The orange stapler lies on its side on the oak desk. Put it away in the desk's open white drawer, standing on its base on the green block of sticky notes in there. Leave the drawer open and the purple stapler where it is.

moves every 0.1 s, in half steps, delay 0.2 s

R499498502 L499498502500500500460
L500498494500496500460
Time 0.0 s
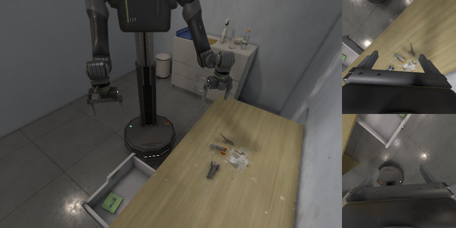C541 R436627394500600500402500481110e414597460 L564625427500600500598500519110e558597495

L500496479500488500460
L501496466500476500500
L501494460500466500460
L502494456500456500463
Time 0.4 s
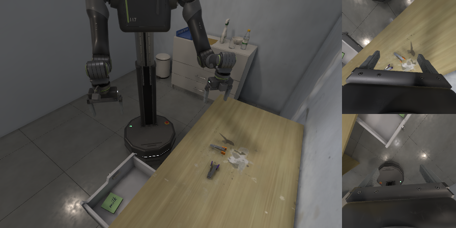C541 R436627394500600500402500481110e414597460 L564625423500600500597500525094e557596493

L504494449499448498500
L504494447499446498500
L504492447498446501500
L502492449498450501500
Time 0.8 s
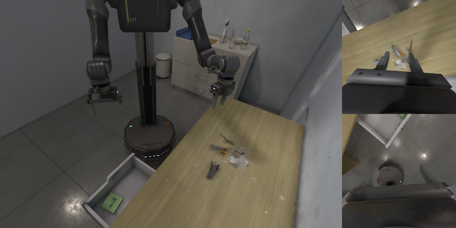C541 R436627394500600500402500481110e414597460 L565624412500600500582500557050e556591484

L503494453499454498500
L503494458499468498500
L502494462498484501500
L501494475
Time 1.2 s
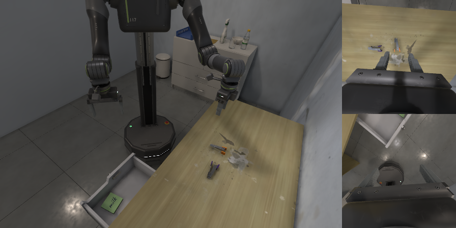C541 R436627394500600500402500481110e414597460 L566624401500600501557499582050e554584474

hold
hold
hold
hold
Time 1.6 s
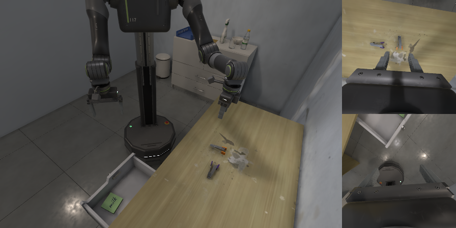C541 R436627394500600500402500481110e414597460 L566623396500600500553500585050e554579468

hold
hold
L497498503
L497496505
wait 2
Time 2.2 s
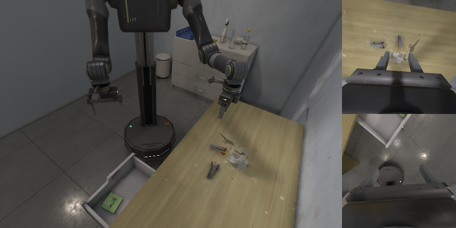C541 R436627394500600500402500481110e414597460 L566623396500600500553500585050e554579469

hold
R499502502 L499502502
R499510502e500508494 L499510502e497504490
R499522502e500520494 L499520502e497516490
R499532502e500530494 L499530502e498526492
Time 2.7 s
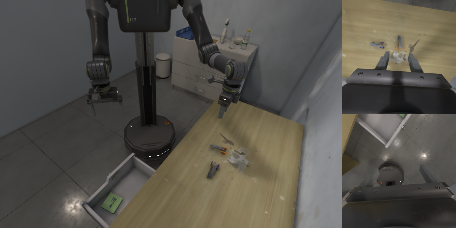C541 R436628394500600500402500481110e414597460 L566623397500600500553500585050e554579469

R498540501e501534496 L499538502e496532493
R499548502e501538498 L499548502e496536493
R499546502e501538498 L497546503e496536493
R499540502e501538496 L497538503e496534493
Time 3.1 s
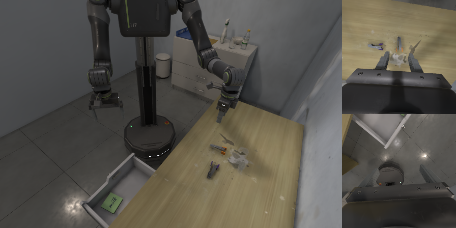C541 R436636394500600500402500481110e414604460 L566632397500600500553500585050e554586469

R499536502e500536494 L499536502e498534492
R499538502e500538494 L499538502e498534492
R499540502e501538496 L499538502e498534492
R499538502e500536494 L499536502e498534492
